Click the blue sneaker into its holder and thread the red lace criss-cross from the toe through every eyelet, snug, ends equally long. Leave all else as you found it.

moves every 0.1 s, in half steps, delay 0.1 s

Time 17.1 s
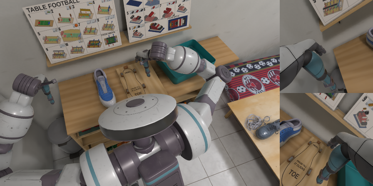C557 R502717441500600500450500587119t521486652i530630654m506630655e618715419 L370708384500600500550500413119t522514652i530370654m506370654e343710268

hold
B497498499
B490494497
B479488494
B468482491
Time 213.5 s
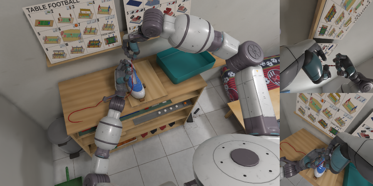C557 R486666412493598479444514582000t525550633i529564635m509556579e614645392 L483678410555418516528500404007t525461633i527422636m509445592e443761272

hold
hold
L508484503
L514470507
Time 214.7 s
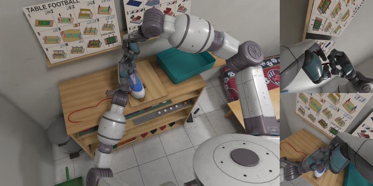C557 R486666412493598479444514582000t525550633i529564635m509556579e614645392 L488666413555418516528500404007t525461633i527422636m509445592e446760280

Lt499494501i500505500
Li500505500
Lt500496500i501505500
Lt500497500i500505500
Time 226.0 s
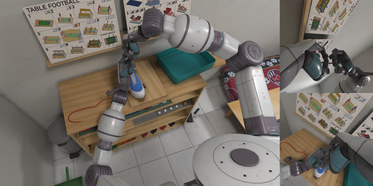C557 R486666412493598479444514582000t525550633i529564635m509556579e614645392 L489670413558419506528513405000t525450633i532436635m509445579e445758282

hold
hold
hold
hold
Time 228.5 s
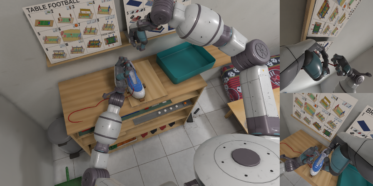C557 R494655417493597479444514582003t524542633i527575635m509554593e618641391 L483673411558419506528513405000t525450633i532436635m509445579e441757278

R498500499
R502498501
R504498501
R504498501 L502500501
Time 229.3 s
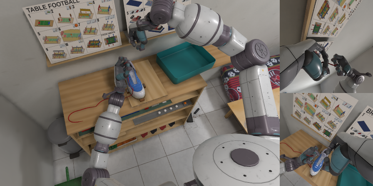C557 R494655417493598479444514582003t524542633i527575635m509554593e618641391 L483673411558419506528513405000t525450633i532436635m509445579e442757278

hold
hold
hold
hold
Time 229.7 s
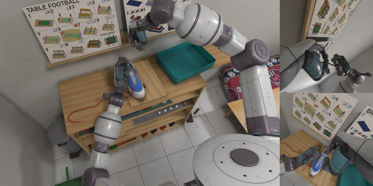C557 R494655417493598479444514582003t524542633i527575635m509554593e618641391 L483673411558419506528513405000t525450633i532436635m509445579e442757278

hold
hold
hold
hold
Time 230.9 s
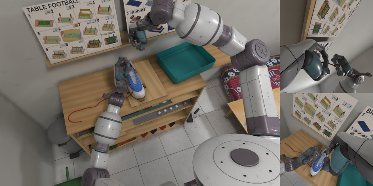C557 R494655417493598479444514582003t524542633i527575635m509554593e618641391 L483673411558419506528513405000t525450633i532436635m509445579e442757278

L506498508499496504500
L508496518500492506500
L512496526501488509500
R500500500 L516496533500484513500e512498526
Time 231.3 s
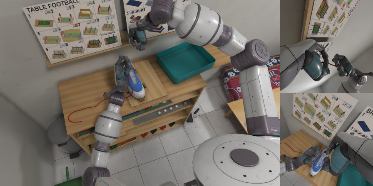C557 R494655417493598479444514582003t524542633i527575635m509554593e618641391 L484673414560421509532513406000t525450633i532436635m509445579e442757280

L519498536500480519500e508492524
L519502541497474526500e505488523
L519508543494470534500e498486518
L517516542491466543500e484480509
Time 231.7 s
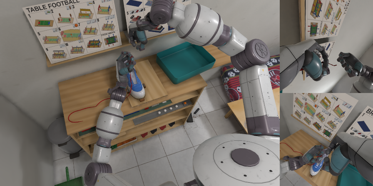C557 R494655417493598479444514582003t524542633i527575635m509554593e618641391 L489673422570431520544518412000t525450633i532436635m509445579e444756285

L512520538486464552500e467470497
L504520529482466557500
L500524519477468558500
L496522511474472554500
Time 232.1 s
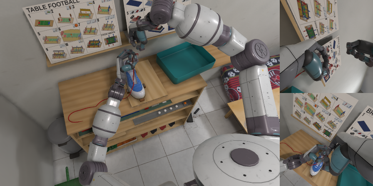C557 R494655417493598479444514582003t524542633i527575635m509554593e618641391 L492679431582463545556529422000t525450633i532436635m509445579e439750285

L493524508472476554500e440432478
L490520505471478551500e442424483
L491522501469480551500e446422489
L489520500468480548500e453422496
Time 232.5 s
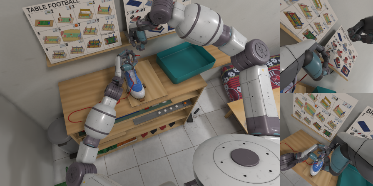C557 R494655417493598479444514582003t524542633i527575635m509554593e618641391 L490686434578504562557535426000t525450633i532436635m509445579e428738281

L486520497467480545500e461424503
L485520495466482541500e468428506
L484522492467484539500e477434511
L480522491467486539500e484442515
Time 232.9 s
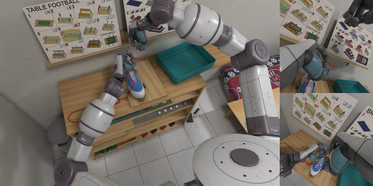C557 R494655417493598479444514582003t524542633i527575635m509554593e618641391 L487692433562542566556535425000t525450633i532436635m509445579e420723282

L479522488466486537500e489448519
L474524484466486535500e493454521
L469524480468486531500e494460517
L467526473466488528500e495468513
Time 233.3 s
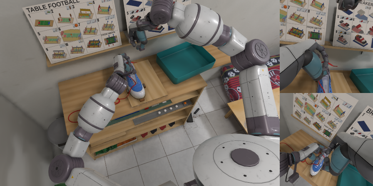C557 R494655417493598479444514582003t524542633i527575635m509554593e618641391 L481698430541570559555532423000t525450633i532436635m509445579e417713285

L461524467469490527500e495474507
L455526458470490525500e492478497
L446526449472490524500e488484485
L443522441474492520500e484486473
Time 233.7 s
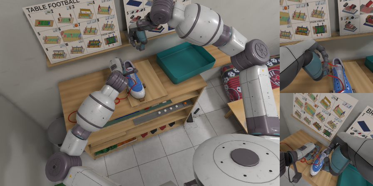C557 R494655417493598479444514582003t524542633i527575635m509554593e618641391 L472705422523587544556525421000t525450633i532436635m509445579e416708286

L447518441479494516500e482490466
L457510448485496512500e484492467
L469508461489498507500
L479502475492498504500
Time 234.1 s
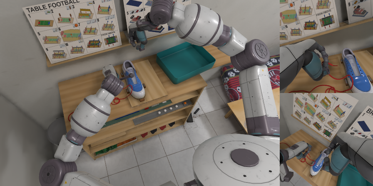C557 R494655417493598479444514582003t524542633i527575635m509554593e618641391 L461709410512594533557521420000t525450633i532436635m509445579e413706279

L490502488
hold
hold
L500500500
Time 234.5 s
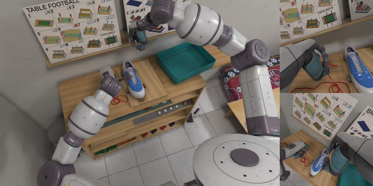C557 R494655417493598479444514582003t524542633i527575635m509554593e618641391 L459709407510594531557520420000t525450633i532436635m509445579e412705276

hold
hold
hold
hold
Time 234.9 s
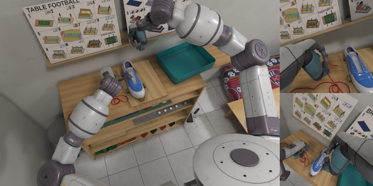C557 R494655417493598479444514582003t524542633i527575635m509554593e618641391 L459709407510594531557520420000t525450633i532436635m509445579e412705276

L498502499
hold
hold
hold
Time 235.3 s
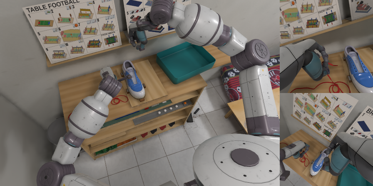C557 R494655417493598479444514582003t524542633i527575635m509554593e618641391 L459709407510594531557520420000t525450633i532436635m509445579e412705276

hold
hold
Rt509505502i499506504m500501503
Rt537521500i497532512m498509531
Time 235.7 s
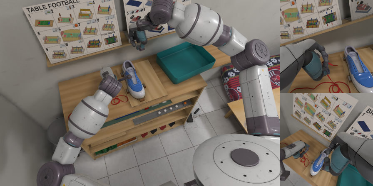C557 R494655417493598479444514582003t524542633i527575635m509554593e618641391 L459709407510594531557520420000t525450633i532436635m509445579e412705276

Rt555541489i502570506m496556561
Rt550558472i511589481m497610545
Rt520564458i509562478m499623500
Rt494550465i509527483m503582473
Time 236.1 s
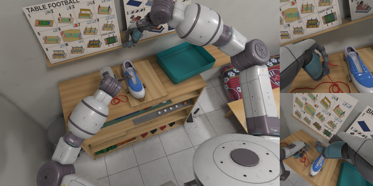C557 R494655417493598479444514582036t586589619i531657636m504633657e618641391 L459709407510594531557520420000t525450633i532436635m509445579e412705276

Rt489528477i504508492m502520488
Rt490509495i500496504m501496503
Rt496487510i491464525m499461520
Rt489468518i488420534m500404507
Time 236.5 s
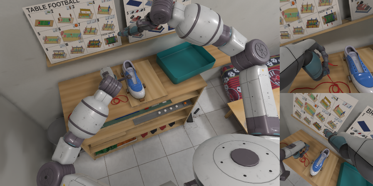C557 R494655417493598479444514582026t576626591i535669628m506676638e618641391 L459709407510594531557520420000t525450633i532436635m509445579e412705276

Rt477452514i492407523m502387467
Rt462444499i498429505m503418446
Rt467458493i501465497m502468455
Rt480477495i500489498
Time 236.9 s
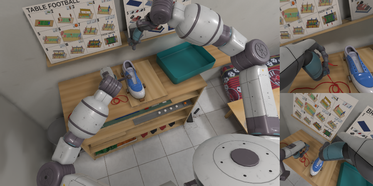C557 R494655417493598479444514582000t546572606i525571657m508558608e618641391 L459709407510594531557520420000t525450633i532436635m509445579e412705276

Rt492494497i500496499m500497491
R500502500t497498498m501500493
R503534503510498508500t498498498i501495499e530520506 L509514510500500506500
R509574505522500516500t498498499i501495499e566544511 L520532520498498512500
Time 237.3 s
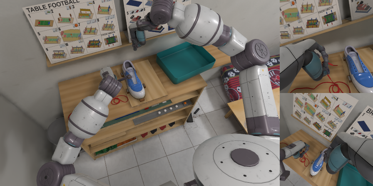C557 R494655417493598480444513582000t532556601i525566655m508554594e618641391 L458709407510594531557520420000t525450633i532436635m509445579e412705276

R516602510527500520500t498499499i501496499e583564513 L530544528498498516500
R517608511528500523500i500496499e577570511 L532546530498496518500
R514606507528500523500i500498499e574574507 L527546527498496518500
R513604505528500523500 L525544526498496518500
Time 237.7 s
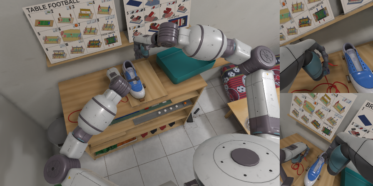C557 R496676420479598499444488582000t530555600i526561654m509555593e632653394 L464718413498595530556526421000t525450633i532436635m509445579e415708283

R513606505528498523500i500499500 L525546524498498518500
R513608507528498523500i500499500e556586497 L527546527498498516500
R512608508526500522500 L528548527498498516500
R512606508529500521500i500499500 L527544527498498516500
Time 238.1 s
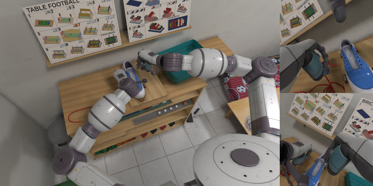C557 R498697422464591519447463576000t530555600i526560654m509555593e645670394 L469728418486595528554531422000t525450633i532436635m509445579e420711291

R512610508529500521500i500499500e541612487 L517532517498498512500
R512608508528500523500e535616481 L508512507500498506500
R505598510525500520500e525610479
R495586513522500516500e509598480
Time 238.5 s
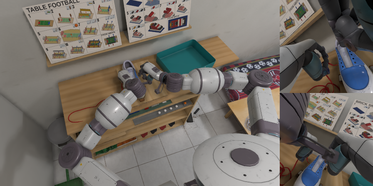C557 R500719424451580535454442567000t529555600i526559654m509555593e654692391 L471733421479594527553534422000t525450633i532436635m509445579e424714297

R482568519513502511500e489570490 L498500499
R470552525
R462538529
R462534529
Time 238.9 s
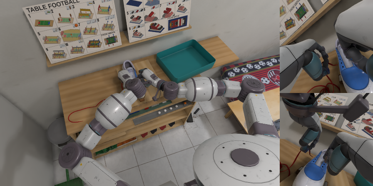C557 R495732428446573542458434562000t529555600i526559653m509555593e652707389 L471733421479594527553534422000t525450633i532436635m509445579e424714297

R474524518
hold
hold
hold
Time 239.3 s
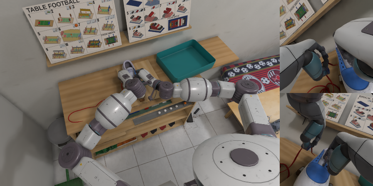C557 R491736432447573542458434562000t529555600i526559653m509555593e647710389 L471733421479594527553534422000t525450633i532436635m509445579e424714297

hold
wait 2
R497502501 L500502500
hold
hold
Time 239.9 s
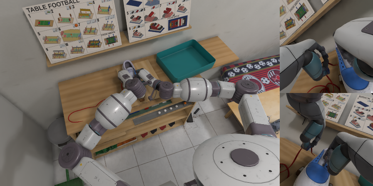C557 R490736432446573542458434562000t529555600i526559653m509555593e646711389 L471733421479594527553534422000t525450633i532436635m509445579e424714297

R500500500
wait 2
R499508502 L506500502490500503500
R499518504 L514500503482500508500
R498522506e499506497 L519500505479498512500e522474546
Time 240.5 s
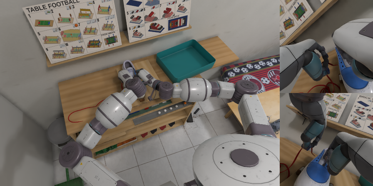C557 R490737432447573542458434562000t529555600i526559653m509555593e646711389 L472733421478595523552532421000t525450633i532436635m509445579e425714298

R499522508 L518502504479498512500
R497518508 L509500503
R497520503 L504500501495500502500
R497512501
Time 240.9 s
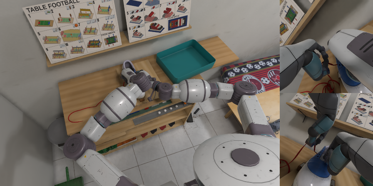C557 R490742433446573542458434562000t529555600i526559653m509555593e646713389 L475733421472595513551526418000t525450633i532436635m509445579e429710306

Ri500499500
hold
Ri500499500
hold
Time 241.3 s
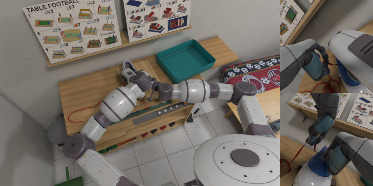C557 R490742433447574542458434562000t529555599i526560654m509555593e645714389 L475733421471595512551526418000t525450633i532436635m509445579e429710306

hold
Rt501499501 L500504500
L500506500
Ri500498499 L502508501
L501506503
Ri501497499
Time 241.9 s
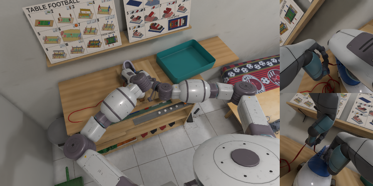C557 R490742433447574542458434562000t530555599i526560654m509555593e645714389 L475734421471595512551526418000t525450633i532436635m509445579e429710306

Rt500499501
R497506501
Rt499499501i500497499
Ri500498499
Ri500499500
L501506503
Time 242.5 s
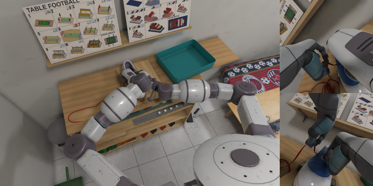C557 R490742433447574542458434562000t530555600i526558653m509555593e645714389 L475735421471595512551526418000t525450633i532436635m509445579e429710306

Ri500498499 L503508503
Ri500499500 L508504503
Rt500499501i499501500 L510498501
R499506502 L513494500
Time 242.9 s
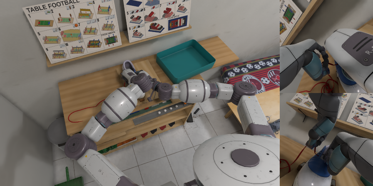C557 R490742433447574542458434562000t530555600i526558653m509555593e645714389 L476735421471595512551526418000t525450633i532436635m509445579e430711307

L515494499
Ri499502500 L515496499
Ri499503500 L515498501
Ri499503501 L514500503
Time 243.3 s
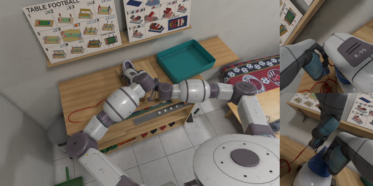C557 R490742433447574542458434562000t530555600i526559653m509555593e645714389 L479734421471595512551526418000t525450633i532436635m509445579e431711308

Ri499504501 L512504502
Ri501495499 L504512499
Rt499499501i501493497 L499516497
Ri501491497 L498514499
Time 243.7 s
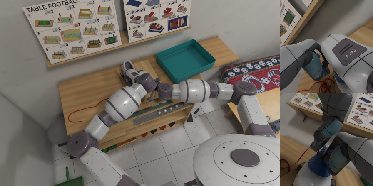C557 R490742433447574542458434562000t530555600i526561653m509555593e645714389 L481735421471595512551526418000t525450633i532436635m509445579e432712309

Ri501496498 L501508503
Ri500497499 L501504503
Ri501495498
Ri501496498
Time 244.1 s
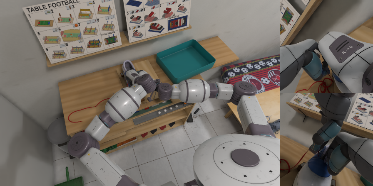C557 R490742433447574542458434562000t529555600i527556652m509555593e645714389 L481737421471595512551526418000t525450633i532436635m509445579e432713309

Ri501494497
Ri501494497
L499500502
Ri501494498 L496500505503498497500e495496496
Ri501493497 L493502508508498494500
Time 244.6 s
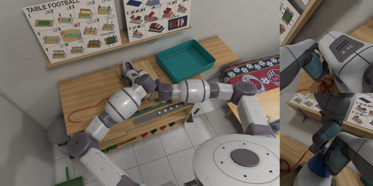C557 R490742433447573542458434562000t529554600i527553650m509555593e645714389 L481737421471595512551526418000t525450633i532436635m509445579e432713309

Ri501492497 L492506506514496490500
L493508502520494486500
Rt501500500i501493496 L493510495526492482500
Ri501494497 L496512492528492480500
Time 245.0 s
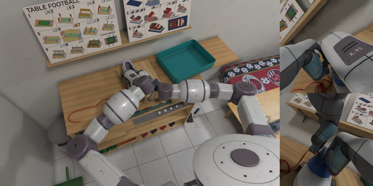C557 R490742433446573542458434562000t529554600i527552651m509555593e645714389 L480737423477595520555530422000t525450633i532436635m509445579e431715306

Rt501501500i501495497 L497516490529492479500
Rt500501500 L498514493531492479500e488538455
Rt500501500 L499516496528492480500e491534461
Rt500501500 L501516498525492483500
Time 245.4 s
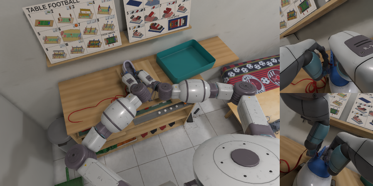C557 R490742433446573542458434562000t530554600i527552650m509555593e645714389 L480739422490591539565536433000t525450633i532436635m509445579e428724296

L503516499522494487500
Rt500501500i501494497 L503514499519494488500
L502510501513496492500
L501506503508498494500
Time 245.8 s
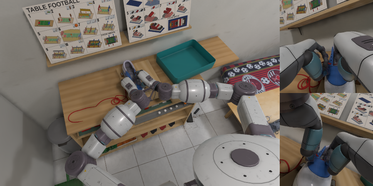C557 R490742433446573542458434562000t530555600i527552650m509555593e645714389 L480742422497585553572538442000t525450633i532436635m509445579e428730290

Ri501493497 L501504503
hold
hold
R501498496
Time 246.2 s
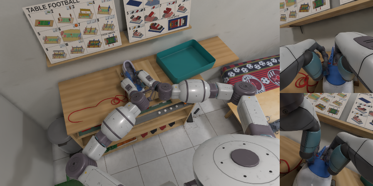C557 R490742433446573542458434562000t530555600i527552650m509555593e645714389 L481742422499583556574539445000t525450633i532436635m509445579e428732289

R502488494t499500500
R503480492e505482504
R503472492
R504462489t500501500i500498499
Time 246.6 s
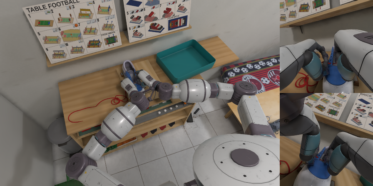C557 R490740432446573542458434562000t529554600i528550649m509555593e646712389 L481742422499583556574538444000t524450633i532436635m509445579e428732289

R511458487i499507503
R532462494i498509504e532472499
R552472502i499508503e551474493
R564488506501502504500e561494484
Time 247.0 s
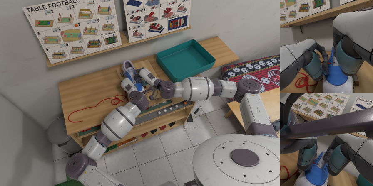C557 R493732430447573542458434562000t529555600i527556652m509555593e649708389 L481742422499583556574538444000t524450633i532436635m509445579e428732289

R563504501500508513500e556522475
R548520490499522525500i500501500e532566469
R531532479499532538500e503604463
R517540470501538545500e478622460
